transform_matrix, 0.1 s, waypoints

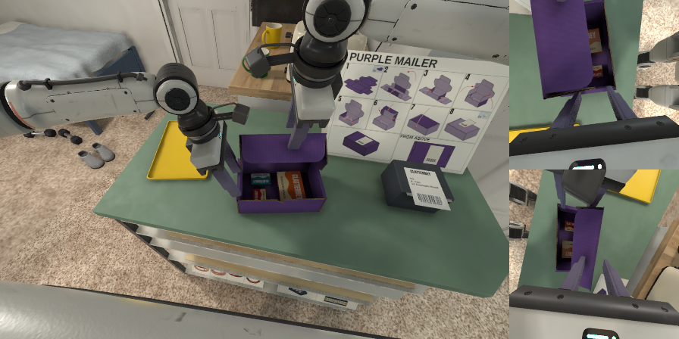R 490 -30 198, 27 4 -96, 95 15 28, 43. L 430 96 82, 4 -27 -96, -99 -16 0, 62. Base. Head 8 52. Camera 142 9 503, 61 8 -79, 13 -99 0
right matrix: -0.155 0.949 0.274 0.490 0.988 0.150 0.041 -0.030 -0.003 0.277 -0.961 0.198; gripper: 0.043
left matrix: 0.156 -0.987 0.045 0.430 -0.949 -0.162 -0.272 0.096 0.276 0.000 -0.961 0.082; gripper: 0.062
base: 0.000 0.000 0.000
head: 0.131 0.908

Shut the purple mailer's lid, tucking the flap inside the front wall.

right matrix: -0.163 0.952 0.258 0.470 0.987 0.159 0.040 -0.033 -0.003 0.261 -0.965 0.174
left matrix: 0.159 -0.987 0.038 0.428 -0.953 -0.163 -0.257 0.098 0.260 0.005 -0.966 0.071
head: 0.136 0.906
